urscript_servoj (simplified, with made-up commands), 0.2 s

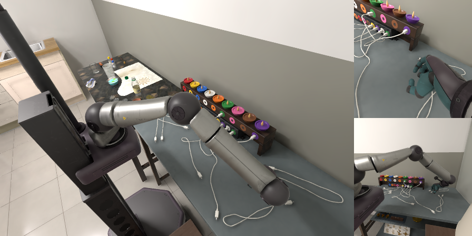R joints 52 76 -20 51 -115 -78 88, 457 -427 74, -9 39 -92, 98 20 -1, 11, tips 18 29 107, 17 65 108, 6 44 74, -10 40 66, -22 39 60. Torso joints 776. Base. Camera 45 -650 801, 35 67 -65, 82 -55 -13
servoj([0.9039, 1.3315, -0.3566, 0.8890, -2.0140, -1.3535, 1.5443])
rq_move(226)
set_thumb([0.018, 0.029, 0.107])
set_index([0.017, 0.065, 0.108])
set_middle([0.006, 0.044, 0.074])
set_ring([-0.010, 0.040, 0.066])
set_little([-0.022, 0.039, 0.060])
set_torso([0.776])
set_base([0.000, 0.000, 0.0000])

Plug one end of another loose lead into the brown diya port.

servoj([0.9041, 1.3331, -0.3566, 0.8867, -2.0141, -1.3539, 1.5455])
set_middle([0.006, 0.044, 0.073])
set_little([-0.021, 0.039, 0.060])
set_base([0.003, -0.001, 0.0001])
